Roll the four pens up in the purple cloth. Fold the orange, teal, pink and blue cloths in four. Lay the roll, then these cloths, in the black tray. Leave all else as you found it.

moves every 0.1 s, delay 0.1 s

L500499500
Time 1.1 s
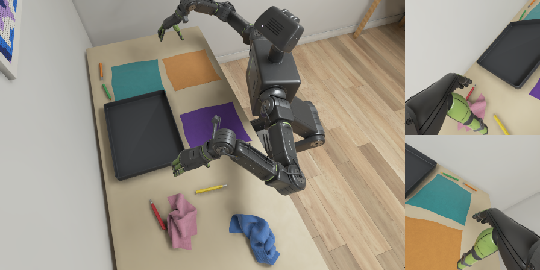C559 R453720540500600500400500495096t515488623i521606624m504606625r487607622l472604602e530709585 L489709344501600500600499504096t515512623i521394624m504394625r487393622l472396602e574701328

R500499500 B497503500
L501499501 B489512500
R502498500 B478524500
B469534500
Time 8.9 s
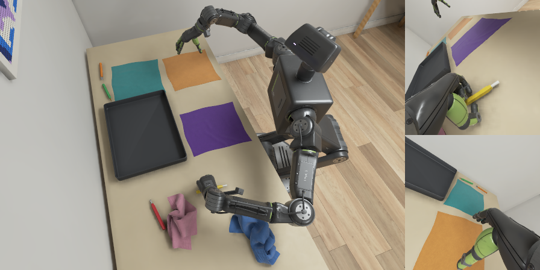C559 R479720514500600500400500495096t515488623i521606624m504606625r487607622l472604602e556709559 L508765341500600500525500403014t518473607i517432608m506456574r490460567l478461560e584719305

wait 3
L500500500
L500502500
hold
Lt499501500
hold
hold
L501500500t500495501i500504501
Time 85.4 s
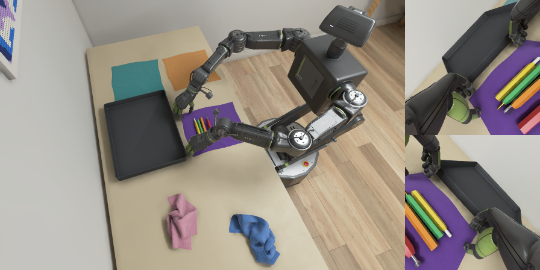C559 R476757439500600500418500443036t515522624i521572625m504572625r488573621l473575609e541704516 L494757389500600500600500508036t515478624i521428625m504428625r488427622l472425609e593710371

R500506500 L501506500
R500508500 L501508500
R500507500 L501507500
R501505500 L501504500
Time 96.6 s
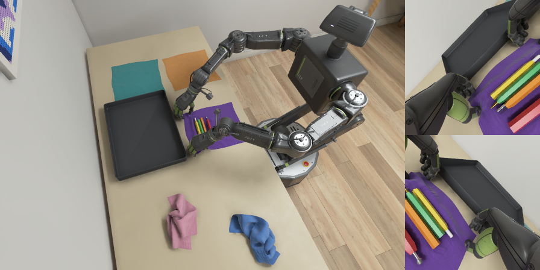C559 R476759439500600500418500443029t515528623i521571624m504573624r488572621l473574609e541705516 L495760391499600500599502511034t515476624i521426625m504426625r487426622l472424609e593713370

Rt500490502i500503501 Lt500508500
Rt500491501i500501500 Lt500507500
Rt500498500i500499500r500496500l500496500 Lt500501500i500501500r500504500l500504500
Rt500506499i500496499m500499500r500494500l500494500 L502502501t501492500i500503500m500502500r500506500l500506500
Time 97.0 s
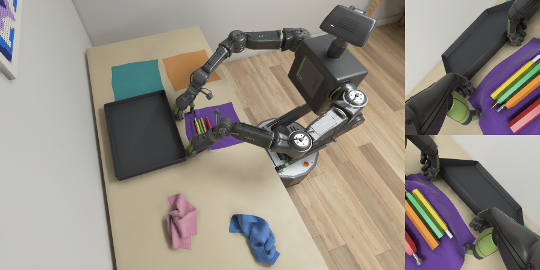C559 R476759439500600500418500443040t515519625i521575626m504574625r488574622l473577609e541705516 L495760391499600500599501512040t515481624i521426625m504426625r487425622l472424609e593712370

R501503500t500501500i500499500m500501500r500498500l500498500 Lt501485498i500507499m500503499
Rt500506499i500498500m500499500r500498500l500498500 L501502500t502479495i500510498m500505498
Rt501511498i500495499m500497499r500499500l500498500 Lt501485497i500507499m500504499r500502500l500502500
Rt501514497i500493499m500496499r500498500l500498500 Lt500496500i500502500r500503500l500502500
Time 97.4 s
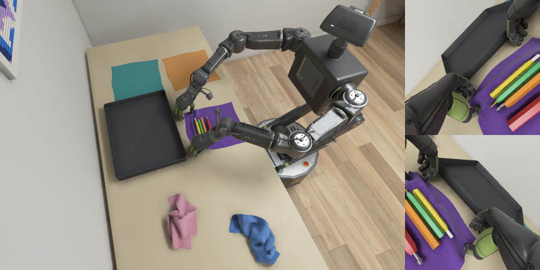C559 R477759439500600500418500443038t515521624i521573625m504574625r488571622l473573609e541705516 L496761391499600499599501512023t515469622i521432624m504429624r487431622l472429609e593713370

Rt500497501i501500500m500499500r500503500l500503500 Lt500504502r500503500l501503500
Rt500491502i500503501m500501501 Lt500505502m500502501r500504500l501504500
Rt500493502i500503501r500499500l500499500 Lt500504501
R501502501t500494501i500500501m500499500r500499500l500499500 Lt500505501i500498501m500500501r500501500l499500500
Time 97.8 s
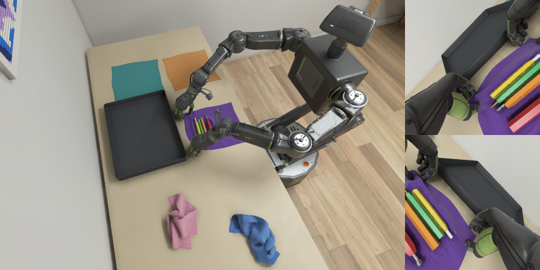C559 R476759439500600500418500443031t515526624i521571625m504572625r488572622l472574609e541705516 L495761391498600499599502512017t516466623i521435624m504432625r487435622l473433609e594713370

R500503501t500496501m500498500 Lt499508501i500496501m500498500r500496500l500496500
Rt500495501r500501500l500501500 Lt499510501i500495501m500497500r500493500l500493500
Lt499509502i500495501
R501503501 Lt500508501
